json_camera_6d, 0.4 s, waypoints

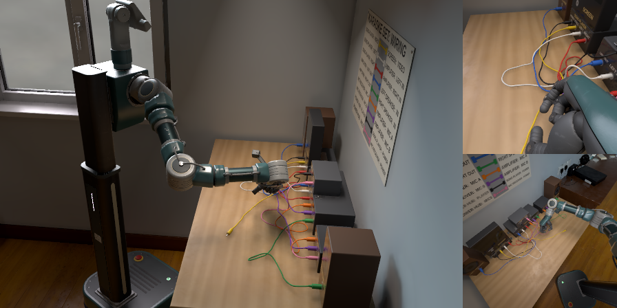R 100 139 1674, -52 61 59, 54 -30 79, 11, tips 18 29 107, 18 66 108, 6 43 74, -10 41 66, -21 39 59. Base. Camera 1767, 2 -89 -46
{"arm": {"position": [0.100, 0.139, 1.674], "rotation": [-0.663, -0.729, 0.171, 0.537, -0.305, 0.786], "gripper": 0.011, "thumb": [0.018, 0.029, 0.107], "index": [0.018, 0.066, 0.108], "middle": [0.006, 0.043, 0.074], "ring": [-0.010, 0.041, 0.066], "little": [-0.021, 0.039, 0.059]}, "base": [0.000, 0.000, 0.000]}

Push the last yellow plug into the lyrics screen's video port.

{"arm": {"position": [0.072, 0.165, 1.639], "rotation": [-0.824, -0.549, -0.142, 0.110, -0.400, 0.910], "gripper": 0.011, "thumb": [0.018, 0.028, 0.107], "index": [0.018, 0.065, 0.108], "middle": [0.006, 0.044, 0.073], "ring": [-0.010, 0.041, 0.066], "little": [-0.021, 0.039, 0.059]}, "base": [0.000, 0.000, 0.000]}
